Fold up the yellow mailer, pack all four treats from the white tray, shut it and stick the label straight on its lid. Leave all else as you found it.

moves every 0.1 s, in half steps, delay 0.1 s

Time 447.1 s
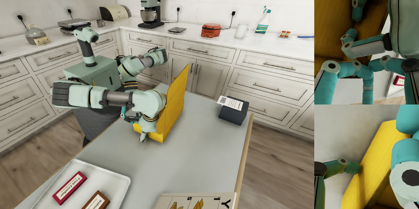C540 R489632354492597521550485585022t500481633i516510632m483510632e424571348 L475618358511580441548443433001t500512633i498501624m488496634e501580454

L494476501t500494497i501499505m509503494
L496472502t500493496i501500503m510505493
L498480503i500500503
Lt500492495i500501502m511506492
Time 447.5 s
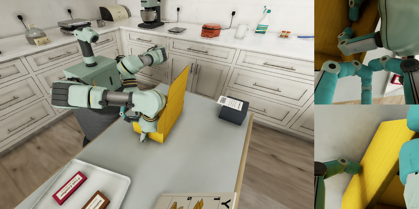C540 R489632354492597521550485585022t500481633i516510632m483510632e423570348 L474615358511580441548444433001t500511634i498501626m490494635e499578454

Lt500492494i499501501
Lt500491494i498501501m512507491
Lt500493495i500500503m509506493
Lt500496497i504498505m505504496
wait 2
R498498503 L498496503i503499505
R498498503498500499500
hold
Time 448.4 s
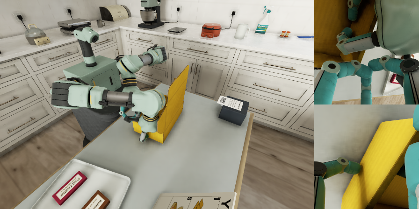C540 R489632354492597521550485585022t500481633i516510632m483510632e423570348 L474614358511580441548444433001t500512634i499500626m490493635e499578454

hold
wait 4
R496496505
hold
hold
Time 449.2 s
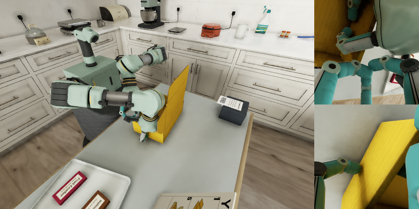C540 R489632354492597521550486585022t500481633i516510632m483510632e423570347 L474614358511580441548444433001t500512635i498500626m490493635e499577454

hold
Ri501500500
R499498504t500495500i505502500m495503500 L497494508t500497497i505498505m504503496
L496488512t500502498i511494506m499500497
R500498507m496502500 L494484518t500507498i517491506m494498497
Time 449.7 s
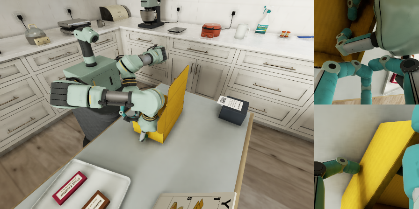C540 R489632355492597521550486585027t500478633i519511632m481511632e423570347 L474614358511580441548444433001t500512635i499500627m490493635e499577454

L494482518t500507498i517490505m493497498
Li511494502
L497492508
L499496504t500501500
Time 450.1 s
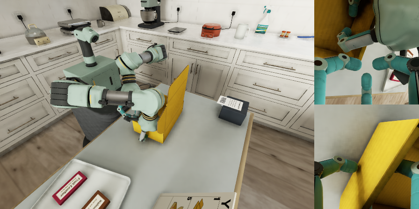C540 R489632355492598521550486585033t500476633i521512632m479512633e423570347 L473612360511580441548443433022t500519632i516491632m483490632e499576456

hold
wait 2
R499496502t500497500i502502500m498501500 L505490521503488507500t500495500i496502500m504502500
R497494500 L510482537508476513500
R497494498t500498500 L517474552512466518500t500495500i496502500m504503500
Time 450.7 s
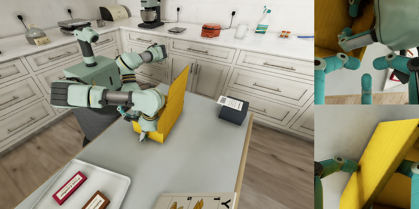C540 R489632355492597521550486585034t500475633i521512632m478512633e423570347 L473611361511580441549444433022t500519632i517491633m483490633e499576456

L518472557515462521500t500496500i496502500m504503500
L522474555514460522500t500496500i496502500m504503500
R499492502t500499500i501500500m499501500 L526478553515460521500t500496500i496503500m505502500
R497472500500500497500 L532484548513460519500t500496500i496503500m505502500
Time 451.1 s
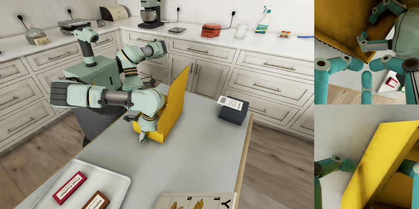C540 R489631355492598521550486585038t500473633i523514632m477513633e423570347 L476608370513586450568455442010t500513632i512493633m488494633e499571461

R497446500500498493500 L537488544514460518500t500496500i496503500m505502500
R498424499501498488500 L542492538513460517500t500496500i495502500m505503500
R497412498502498487500 L550496534512458514500t500495500i495502500
R491406491502498487500 L553502529513458512500t500498499i497501498m503502498
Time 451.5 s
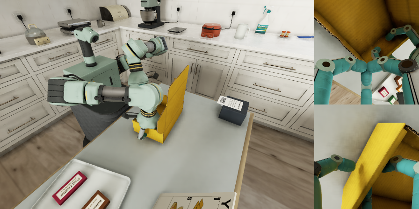C540 R489625354495598521549484586039t500472633i524514632m476514633e421567348 L483606377514591460584468457000t500508633i508496633m493496633e500568464

R484406481501498488500 L557504527513456512500t500497498i495503496m505503496
R469414461500498490500e475480497 L558504525513458512500i495503496
R455426443e471488489 L558506525513458512500t500497498
R452444440 L558508525513458512500
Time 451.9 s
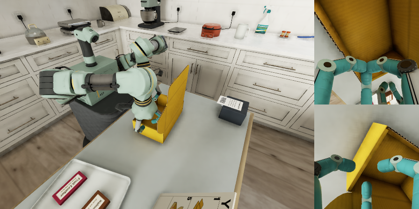C540 R487610351502598522547480586039t500472633i524514632m476514633e416561349 L492607382515594471595477477000t500507633i507496634m494496634e499567466

R458460450 L557516524512458511500
R472478470 L550536519511464508500
L539558514508474506500
L525576506505484504500
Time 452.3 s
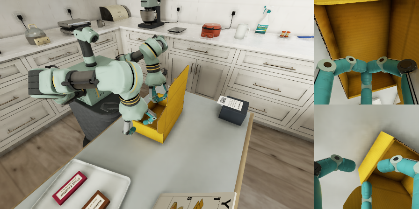C540 R480602342503597522546479586039t500472633i524514632m476514633e411560347 L502610386515597481599485499000t500507633i507496634m494496634e500568465

R499496502 L514584501
R500496503500500500500 L508586496
L505584496
R498498503 L505574496
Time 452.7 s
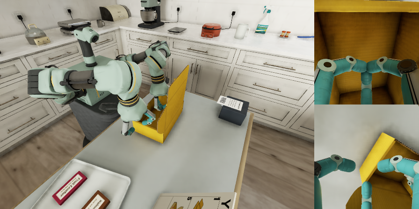C540 R480602341503598522546479586039t500472633i524514632m476514633e411559347 L505623386514598485599487505000t500507633i507496634m494496634e504576465

L504562498
L501550498
L501540498
L500528500
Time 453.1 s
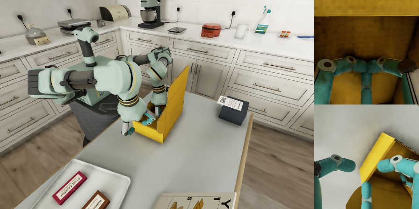C540 R480602341503597522546479586039t500472633i524514632m476514633e411560347 L506635385514598484599486505000t500507633i506497633m494496634e507583464

Li496501498
Lt500498499
Li497500499m504502498
hold
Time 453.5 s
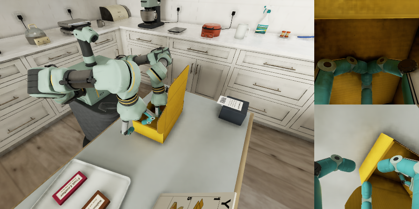C540 R479602341503597522546479586039t500472633i524514632m476514633e411560347 L506635385514598484599487505000t500507632i506497632m494497633e507583464

Lt500498500
hold
Lt500499500i497499499m503502498
R503500500
Li498499499
hold
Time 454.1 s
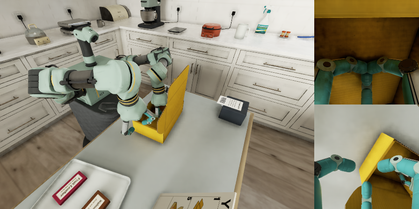C540 R479602341503597522546479586039t500472633i524514632m476514633e412560347 L506635385514598485599487505000t500508631i506497631m494497632e507583463

hold
Lt500500501i498498500
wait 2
R498488486508494489500t500494502i507504504m493504504
R496478472515488476500t500493504 Lm502502499
R494470456522484466500t500494503
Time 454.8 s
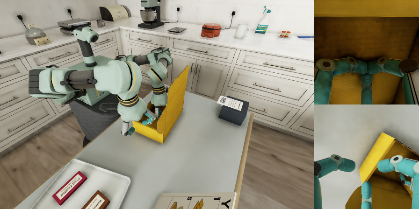C540 R480601341504597523545478586042t500471633i525514633m475515634e412560347 L506636385514598485599487505000t500508631i506497631m494497632e507583463

R496468455524482463500m498501501 Lt500501501i499497500
R500468458524482460500
R505468466522482459500
R512470474520484458500
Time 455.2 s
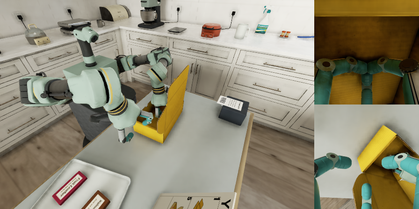C540 R479596334520591536530459586054t500465636i530518636m470518637e407564341 L506636385514598485599487505000t500508630i506497630m494497632e507583463

R518472481519486460500 Lt500501501
R530474489519488460500
R537476497519488457500
R542478503517488456500
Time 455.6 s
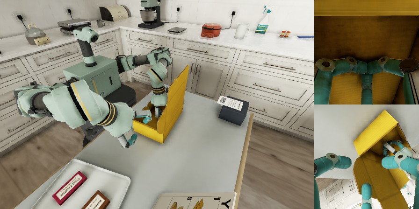C540 R482591330537579549511444582054t500465636i530518636m470518637e405569337 L506636385514598485599487505000t500508630i506497630m494497632e507583463

R544480507516490455500
R546480508517490456500
R547480510517490456500 Lm501502499
R549478508517490456500 Li499496500
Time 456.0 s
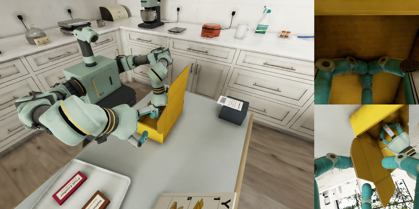C540 R490587331552562559490436576054t500465636i530518636m470518637e405575333 L506636385514598485599487505000t500509630i506498630m494497632e507583463

R549478508516490455500
R550480509516490455500
R550480509516492455500 Li499496501
R547482510516492457500
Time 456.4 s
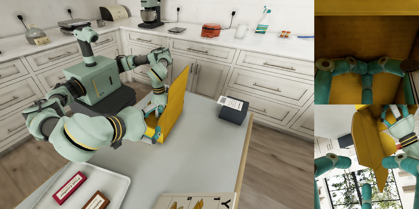C540 R499583332561542567469435569054t500465636i530518636m470518637e409582332 L506636385514598485599487505000t500508630i506497630m493497631e507583463

R543482509515492462500
R530488507510494473500
hold
hold
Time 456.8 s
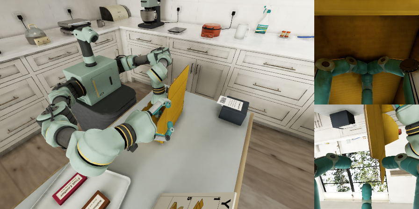C540 R506580334565521573451438562054t500465636i530518636m470518637e416588333 L506636385514598485599487505000t500508630i506497630m493497631e507583463

hold
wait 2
R499500504
R498500506
hold
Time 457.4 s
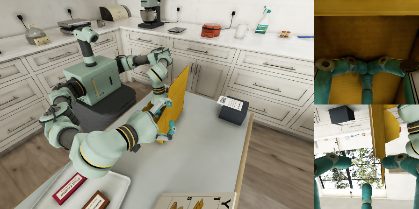C540 R507580334565519573449439561054t500465636i530518636m470518637e416589333 L506636385514598485599487505000t500508630i506497630m493497631e507583463

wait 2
Lt500501502
hold
Re506490505
hold
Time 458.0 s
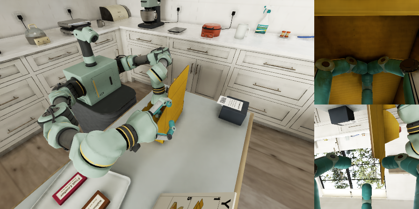C540 R506580334565519573449439561054t500465636i530518636m470518637e415589333 L506636385514598485599487505000t500508630i506497630m493497631e507583463

Re504480508
R500498503500500500500e505480511
Re506478512
hold
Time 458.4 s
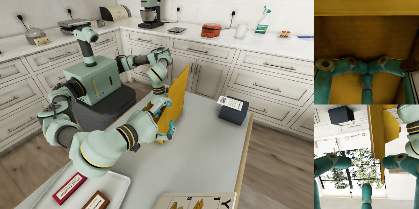C540 R506580334565519573449439561054t500465636i530518636m470518637e415586334 L506636385514598485599487505000t500509630i506497630m493497631e507583463

R499500504e507484510
R499500504e509484511
Re511480513
hold
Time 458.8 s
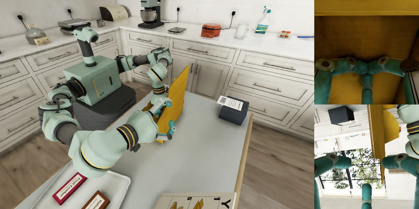C540 R506580334565519573449439561054t500465636i530518636m470518637e415583335 L506636385514598485599487505000t500509630i506497630m493497631e507583463

Re512486511 Lm502502500
Li499495501
Lt500502501m502502499
hold
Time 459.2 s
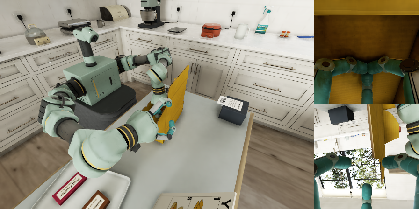C540 R506580334565519573449439561054t500465636i530518636m470518637e416580337 L506636385514598485599487505000t500509630i506497630m493497631e507583463

hold
Lm502501499
hold
Lt500500502
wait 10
Lt500500501
hold
hold
hold
hold
hold
Lt500499502
hold
hold
R509500521
R520500541 L499522502t500500501
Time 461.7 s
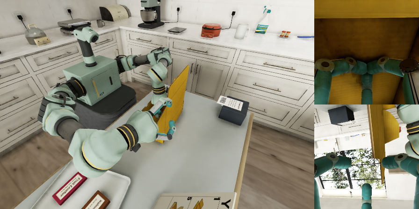C540 R507580334565519573449439561054t500465636i530518636m470518637e416580337 L507636385514598485599487505000t500508630i506496630m493497632e507583463

R528498560498502499500e481484496
R530498561496502495500e482492494
R522494548490502483500e478502486
R512492531484502471500t500502498i499499498m501499498e475512480
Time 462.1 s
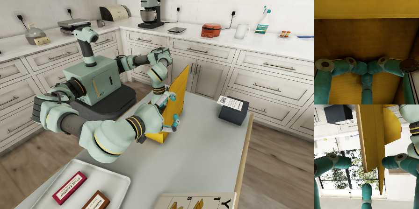C540 R511580343566519573449441562054t500465636i530518636m470518637e413577336 L506636385514598485599487505000t500508630i506496630m493497632e507583463

R504490515480502463500
R501490508479502460500t500502498i499500499m501500499
R501492506478502459500t500503499i497498500m503498500
R501492506478502459500t500500499i499500499m501499499 Lt500499501
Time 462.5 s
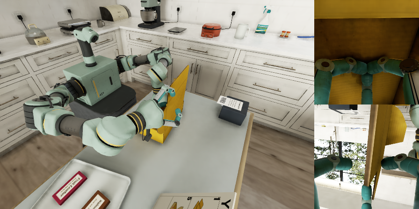C540 R512578345570513570439459568051t500467634i529517635m471517635e408578333 L506636385514598485599487505000t500508630i506496630m493497632e507583463

R498494506478500459500t500500501i497498499m503498499
R497494508478500459500t500502500i493496497m507498497
R496494509479498458500t500505499i490493496m509497496
R496494509479498458500t500500498i500498500m501503498
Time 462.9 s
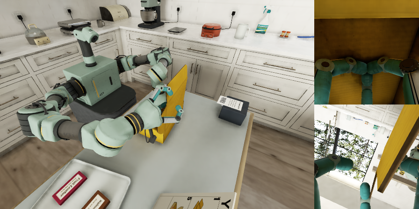C540 R512577346572505569433484572048t500469634i528519634m472513634e404582330 L507636385514598485599487505000t500508630i506496630m493497632e507583463

R494498508477496456500t500498499i501497499
R494500508476496458500t500497500i502497500m503504500
R495502511476494458500t500499500i499495499m500504501e507528493
R495502511476494458500t500500501i501493500m502505501
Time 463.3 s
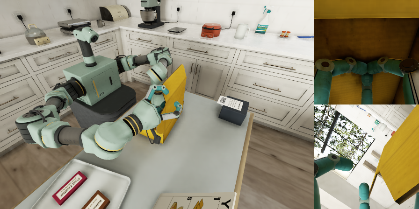C540 R510576347571497570430509571048t500468633i526522633m472511632e402587327 L507636385514598485599487505000t500508630i506496630m493497632e507583463

R495504511476492458500t500502500i498492499m505503499
R495506511475492460500t500504499i496491498m508501498
R493510510473492458500t500505498i495490497m510500497
R493512510472492460500t500504497i495491496
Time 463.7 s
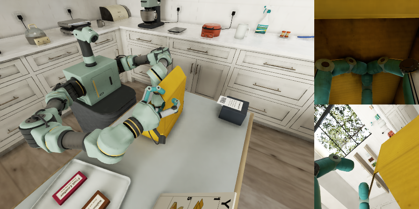C540 R509576348566491574432534565043t500471633i524519633m473510632e403591326 L507636385514598485599487505000t500508630i506496630m493497632e507583463

R493516510475492462500t500498500i503498500m499505501
R494518508478492469500i506499502m497506502
R497516508484494478500i508499503m497507502
Ri508499503
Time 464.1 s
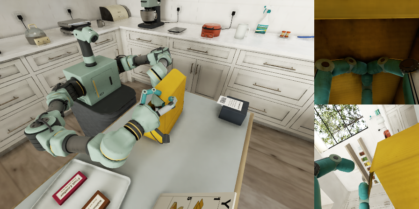C540 R507577350560488579438555556042t500470632i521516631m472510632e405595326 L507636385514598485599487505000t500508630i506496630m493497632e507583463

R503510502i509499502m499507501
Ri509498502
Ri510498502m500508502
Ri510498502m500508501
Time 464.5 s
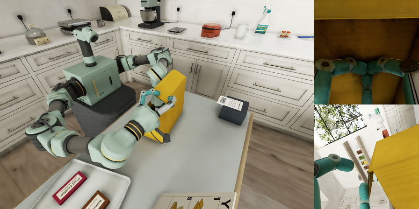C540 R506578350559488580439558554043t500470632i522517632m472512632e406596326 L507636385514598485599487505000t500508630i506496630m493497632e507583463

Ri511497502m501509501
Ri511497501m501509500
Ri511496501 Lt500499501
Ri511496501
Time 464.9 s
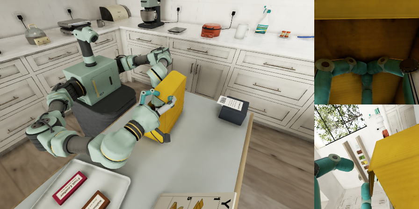C540 R506577350559488580439558554045t500470632i525517633m473515633e406596326 L507636385514598485599487505000t500508630i506496630m493497632e507583463

Ri511496501m500507501
Ri510496501
Ri510496501m501506501
hold
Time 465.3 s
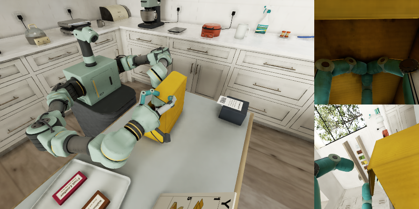C540 R506577350559488580439558554046t500470632i527515633m473516633e406596326 L507636385514598485599487505000t500508630i506496630m493497632e507583463

hold
hold
R502526501495500496500t500499500i509498501m500505500
R500542503t500499501i504499500m500502500
R502558501500502503500
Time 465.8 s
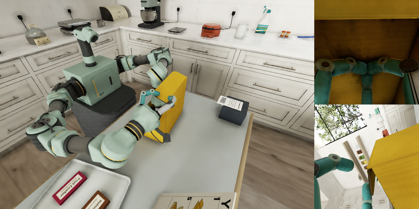C540 R506578350559488580439559554046t500469632i527515633m474516633e406596326 L507636385514598485599487505000t500508630i506496630m493497632e507583463

R504560501509504511500t500502500i499499500m503500500
R506558499516506522500i495498498m506499498
R506550499519506528500t500507497i489495495m513495495e483510493
R506540499521508532500t500511494i483491490m520491489
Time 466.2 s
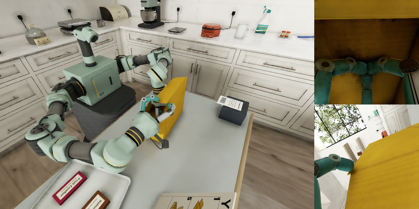C540 R506586350561488578438554557046t500470633i527514632m470515634e403601324 L507636385514598485599487505000t500508630i506496630m493497632e507583463

R506532499520508534500t500511494i485492491m521491488
R505528496520508534500t500498503i505503505m502502501 Lt500499501
R504522495518506530500t500495505m496505504
R504516498512504521500t500494505m494506506
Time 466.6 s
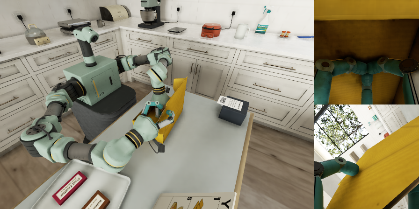C540 R507592350566490574432535565022t500478629i512507625m482509628e400600323 L507636385514598485599487505000t500508630i506496630m493497632e507583463

Rt500496502m497504502
Rt500499500m500502501
hold
R500500503t500501499m503500500
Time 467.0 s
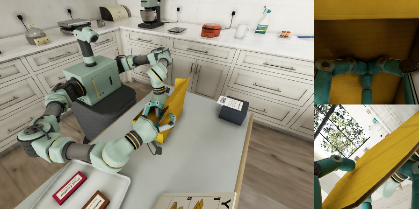C540 R508594349568493573431525568041t500471634i523513633m473515634e399600323 L507636385514598485599487505000t500508630i506496630m493497632e507583463

Rt500503499i499500500m498502501
Rt500505498i496498498m502499499
Rt500507497i492496496m506496496
Rt500507497i490494495m512493494
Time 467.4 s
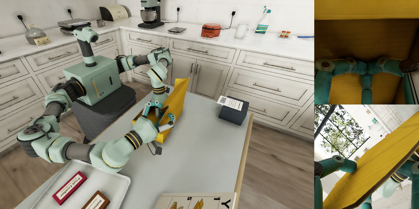C540 R508594349568493573431525568039t500475633i521512632m472517635e399600323 L507636385514598485599487505000t500508630i506496630m493497632e507583463

Ri493496496m511494495
Rt500504499i497498499m506496496
Ri500500501m503497497
Rt500503500i501501502m502497498
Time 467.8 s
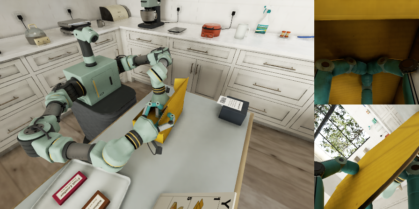C540 R508594349568493573431525568026t500479631i513508629m478515632e399599323 L507636385514598485599487505000t500508630i506496630m493497632e507583463

R500504500t500502500m501498499
R498516503487500498500t500501500i500500499m501499500
R495528504471500499500t500499500m500501500
R487530491461500506500t500497500i501501499m500501500
R480522476460498518500t500496500i503502500m499502499
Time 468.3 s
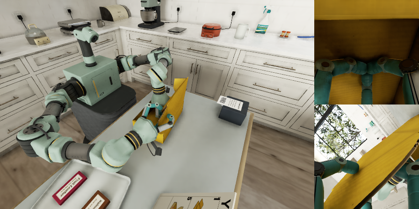C540 R507597350568499573431532565029t500477632i513508628m475515633e399599323 L507636385514598485599487505000t500508630i506496630m493497632e507583463

R477512464461500526500t500496499i504502500m499501500
R480508463462498532500t500499500i502501500m502500499
R483506468462498532500t500499500i506503502m502498500
R489506475461498531500i506503503m503497500
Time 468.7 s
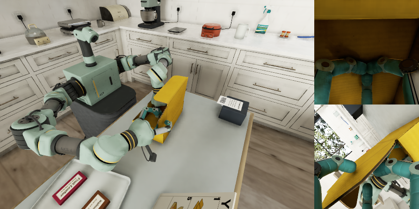C540 R503600344566525571426535557035t500474632i517510628m474517632e398591325 L507636385514598485599487505000t500508630i506496630m493497632e507583463

R491506479461498531500t500499500i506503503m502498500
R491506481459498530500i504502502m501499500e539438538 Lt500499501
R491506481461496531500t500499500
R490506483460498528500i502501501
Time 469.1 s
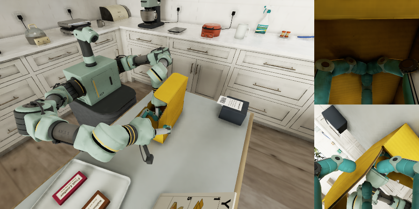C540 R502603340558551563419533548038t500473632i523513631m476514632e402581330 L507636385514598485599487505000t500508630i506496630m493497632e507583463

R485508489463502517500i501501501e504468518
R478508496465506504500e464474499
R467510508468510489500e416482479
R459508520470514476500
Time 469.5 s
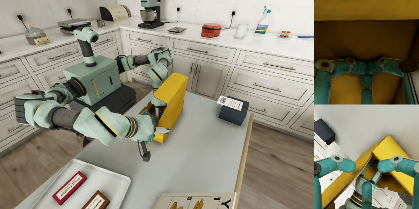C540 R499605337554568550416535542040t500472632i524514632m476514632e403574333 L507636385514598485599487505000t500508630i506496630m493497632e507583463

R461508531472518467500
R468508534474518464500
R479508536474518464500e413502487 Li500497500
R485508538474518464500e433506491
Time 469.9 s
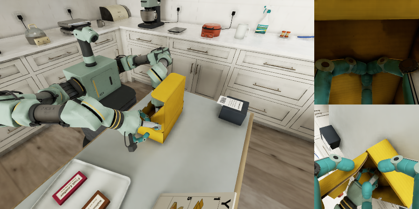C540 R493606341570564532429556542041t500470633i524514632m476514632e384571329 L507636385514598485599487505000t500508630i506496630m493497632e507583463

R493506540476518465500t500503499e451500496
R499504539476516468500e470484508 Li500497501
R509502536478514472500e490464520
R513500537479512478500t500503499e508450530
